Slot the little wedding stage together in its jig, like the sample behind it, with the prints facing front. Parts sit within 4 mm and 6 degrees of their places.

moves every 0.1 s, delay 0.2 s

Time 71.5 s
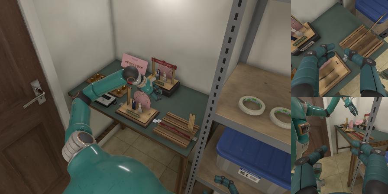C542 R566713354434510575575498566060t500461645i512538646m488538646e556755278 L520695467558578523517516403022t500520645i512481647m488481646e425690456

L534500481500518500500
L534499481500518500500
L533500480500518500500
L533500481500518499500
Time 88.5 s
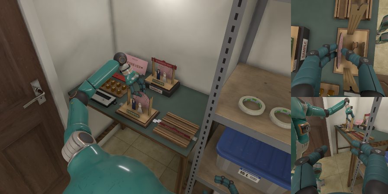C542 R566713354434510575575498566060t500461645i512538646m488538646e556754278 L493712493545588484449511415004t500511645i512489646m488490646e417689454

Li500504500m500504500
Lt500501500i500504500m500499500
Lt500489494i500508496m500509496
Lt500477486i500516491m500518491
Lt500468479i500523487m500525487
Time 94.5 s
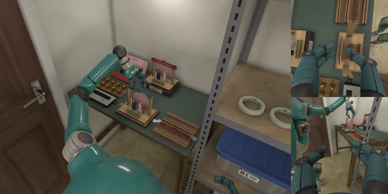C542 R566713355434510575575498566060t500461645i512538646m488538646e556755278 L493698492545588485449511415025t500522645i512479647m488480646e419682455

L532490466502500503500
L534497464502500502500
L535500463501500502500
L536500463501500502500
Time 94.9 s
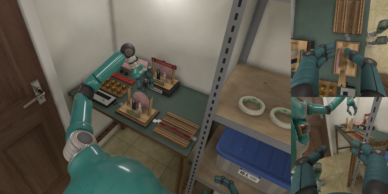C542 R566713354434510575575498566060t500461645i512538646m488538646e556755278 L506694478541590488449512415024t500521645i512479647m488481646e427681457

L536501463501500502500
L535504463501500503500e529498501
L534510464502500503500e528501499
L532518466502500502500e527506498
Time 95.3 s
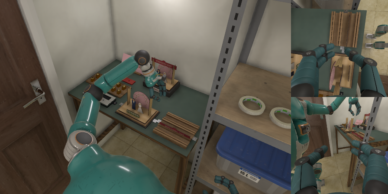C542 R566713354434510575575498566060t500461645i512538646m488538646e556755278 L522694461537592490448511415024t500521645i512479647m488481646e439681458

L527528472501500502500
L521538478501500502500
L514542485501500502500
L508543492501500502500
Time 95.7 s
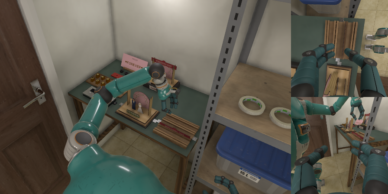C542 R566713354434510575575498566060t500461645i512538646m488538646e556755278 L534706448533594492448511416024t500521645i512479647m488481646e449686457

L504536497501500502500
L501527499
L500518500
L500511500
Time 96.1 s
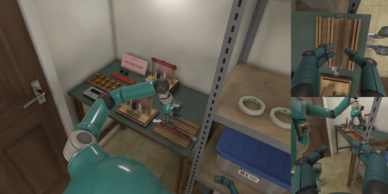C542 R566713354434510575575498566060t500461645i512538646m488538646e556755278 L537722446531595493447511416024t500521645i512479647m488481646e449694455

L500506500
L500503500
hold
hold
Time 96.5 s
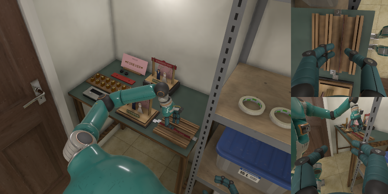C542 R566713354434510575575498566060t500461645i512538646m488538646e556755278 L536726446531595493447511416024t500521645i512479647m488481646e449696455

L501508499500500501500t500498500i500503500m500502500
L502516499t500496499i500504499m500503499
L501517499t500486495i500512496m500511496
L500514500t500497501i500504500m500503501
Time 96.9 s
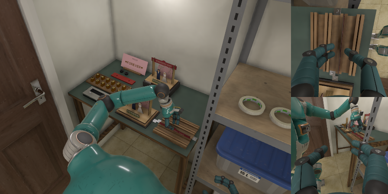C542 R566713354434510575575498566060t500461645i512538646m488538646e556755278 L537729446530595493447511416021t500520645i512481646m488482646e449698455

L500508500t500497500i500503500m500502500
Lt500489495i500510497m500509497
Lt500498500i500501500m500502500
Lt500493497i500506498m500506498
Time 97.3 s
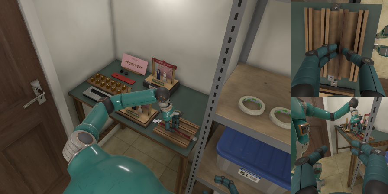C542 R566713354434510575575498566060t500461645i512538646m488538646e556755278 L537733446530595493447511416006t500511643i512488645m488488645e448700454

Lt500502502i500499501m500498501
Lt500490496i500509497m500508497
Lt500480488i500517492m500516492
L500495500t500477485i500519490m500519490
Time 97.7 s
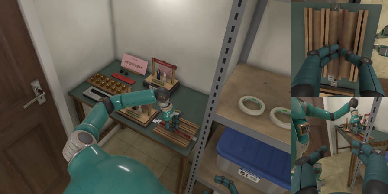C542 R566713354434510575575498566060t500461645i512538646m488538646e556755278 L537733446530595493447511416000t500508642i512491644m488491644e448700454

L500487500t500477486i500520490m500519491
L500476500t500478487
L500466500500501500500
L499457500m500519490
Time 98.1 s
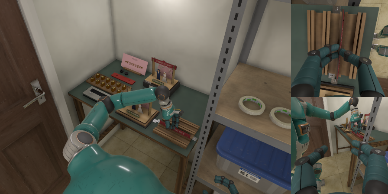C542 R566713354434510575575498566060t500461645i512538646m488538646e556755278 L537727446530595493447511416000t500506641i512492644m488492644e449697455

L497452502e505470504
L493450506e500466504
L488451510e494464503
L480457517e485468503
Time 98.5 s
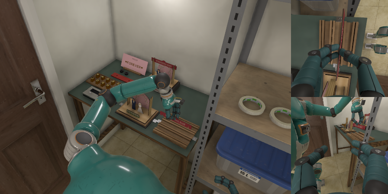C542 R566713354434510575575498566060t500461645i512538646m488538646e556755278 L535707447530595493447511416000t500506642i512492644m488492644e451684456

L472466523e476473503
L467477528e469479502
L463485532e464485500
L461493534e465495499
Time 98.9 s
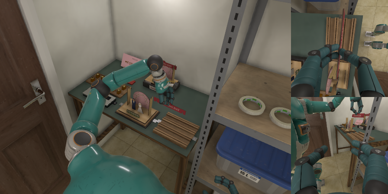C542 R566713354434510575575498566060t500461645i512538646m488538646e556755278 L524691457530595493447511416000t500506642i512492644m488492644e441672457

L460498535
L461501534
L461500534
L463500532
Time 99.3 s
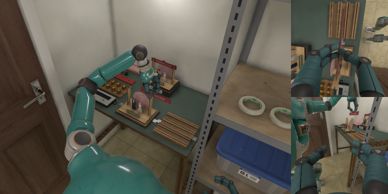C542 R566713354434510575575498566060t500461645i512538646m488538646e556755278 L506689472530595493447510416000t500506642i512492644m488492644e427671457

L468500527
L476501521
L484504514
L491505508
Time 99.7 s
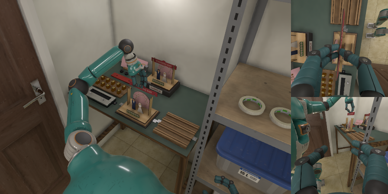C542 R566713354434510575575498566060t500461645i512538646m488538646e556755278 L492689484530595492447510416000t500506642i512492644m488492644e419671455

L497506503
L500505500
L501503500
L500502500
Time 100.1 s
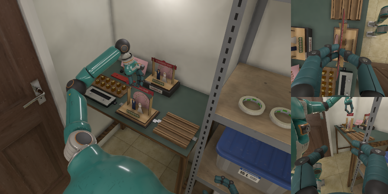C542 R566713354434510575575498566060t500461645i512538646m488538646e556755278 L490692486530595493447510416000t500506642i512492644m488492644e417671455

hold
hold
hold
L500501500501500499500
L500502500
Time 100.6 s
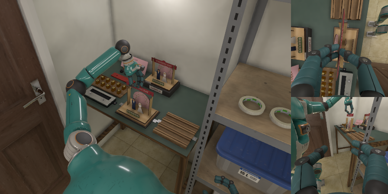C542 R566713354434510575575498566060t500461645i512538646m488538646e556755278 L490692486530595493447510416000t500506642i512492644m488492644e417672455

L500503499502499499500
L500504499503499498500
L500505499503499498500
L500506499502499499500
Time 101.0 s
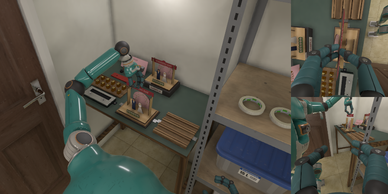C542 R566713354434510575575498566060t500461645i512538646m488538646e556755278 L490694486532595496448514416000t500506642i512492644m488492644e414672454

L500507500502499499500
L499508500
L499508500e494500498
L500509500
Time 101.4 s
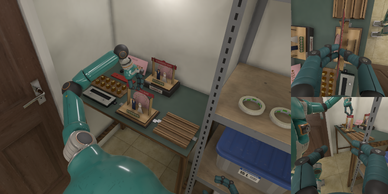C542 R566713354434510575575498566060t500461645i512538646m488538646e556755278 L490697485533594499449517416000t500506642i512492644m488492644e411674453

L500508500
L500506500
L498505501
L496503503
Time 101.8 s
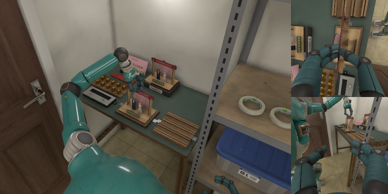C542 R566713354434510575575498566060t500461645i512538646m488538646e557755278 L490700485534594499449517416000t500506642i512492644m488492644e410674453

L495501504
L495501503
hold
hold
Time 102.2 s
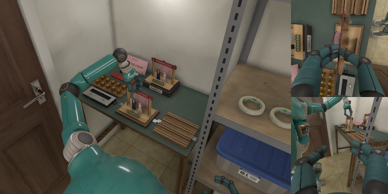C542 R566713354434510575575498566060t500461645i512538646m488538646e557755278 L488701487534594499449517416000t500506642i512492644m488492644e409674452

L500500500
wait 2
L500502500
L500503500
hold
Lt500484491i500516492m500515492
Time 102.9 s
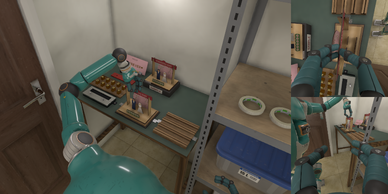C542 R566713354434510575575498566060t500461645i512538646m488538646e557755278 L488702487534594499449517416000t500506642i512492644m488492644e408675452

Lt500494498i500506498m500505498
Lt500501500i500499500m500499500
Lt500502500i500498500m500498500
Li500498500m500498500
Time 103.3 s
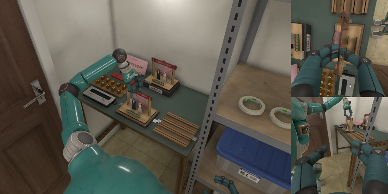C542 R566713354434510575575498566060t500461645i512538646m488538646e557755278 L488702487534594499449517416000t500507642i512492645m488492644e408675452

hold
hold
hold
L500499500t500503500i500498500m500498500
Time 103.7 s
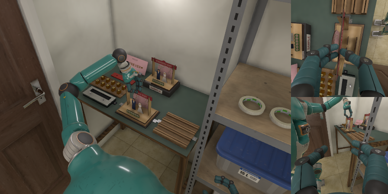C542 R566713354434510575575498566060t500461645i512538646m488538646e557755278 L488702487534594499449517416002t500509642i512490645m488489645e408675452

L500490500
L500478500t500504500i500496500m500496500
L499469499t500508502i500492501m500493501
L497464498499500499500t500508502m500493501
L491465493498500497500t500512502i500490501m500490501
